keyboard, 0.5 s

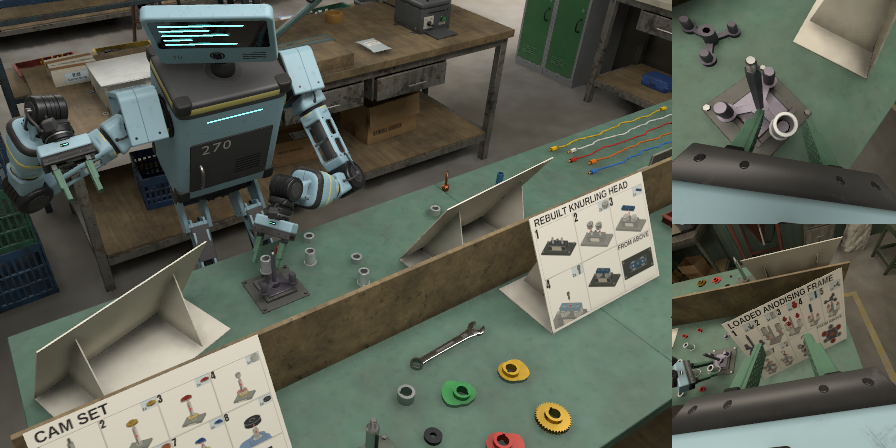R -552 741 1103, 46 63 -63, -81 0 -59, 54. L -188 1066 1246, -26 76 -59, -92 -1 40, 54. Base. Camera 1130, 0 60 80, 100 0 0

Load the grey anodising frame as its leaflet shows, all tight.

L> d8 r30 w10 q1
